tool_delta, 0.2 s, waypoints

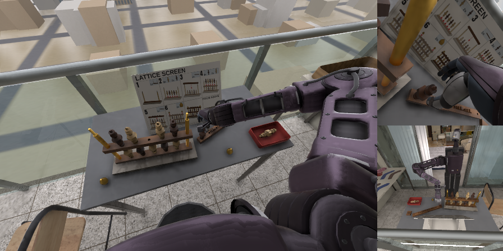R 64 492 353, 0 100 0, -35 0 94, 48, tips 12 10 105, 17 72 106, 3 69 105, -10 64 102, -23 62 92. Base. Head -15 54. Camera 625, 0 81 58, 100 0 0

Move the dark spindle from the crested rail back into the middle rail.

R500501532500500500499t500500500i500501500m500501500r500500500l500499499 B500500500
